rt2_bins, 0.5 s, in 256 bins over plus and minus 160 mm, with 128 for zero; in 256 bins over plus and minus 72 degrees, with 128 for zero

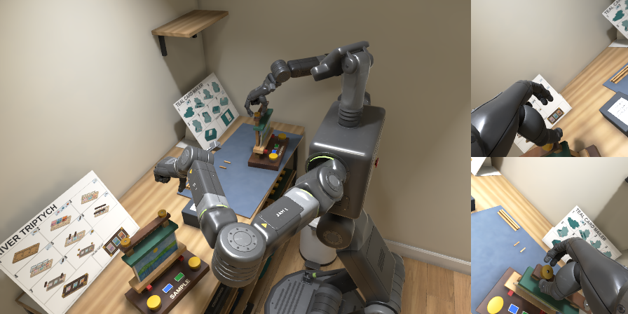R 429 -306 1120, 0 -1 -100, 98 20 -1, 34, tips 14 22 124, 24 71 126, 6 71 125, -10 41 64, -22 40 58. L 456 285 1176, 26 -5 -96, -94 20 -26, 55, tips 15 -12 124, 24 -82 125, 7 -82 125, -10 -40 66, -22 -39 60. Base. Camera -129 891 1860, 40 -70 -59, -89 -45 -7

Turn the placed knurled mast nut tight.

0 128 128 128 128 128 212 164 128 128 128 128 128 128 128 128 128 128 127 129 129 128 129 128 128 128 128 128 128 108 128 128 128 128 128 128 128 128 128 128 128 128 128 128 128 128 128 128
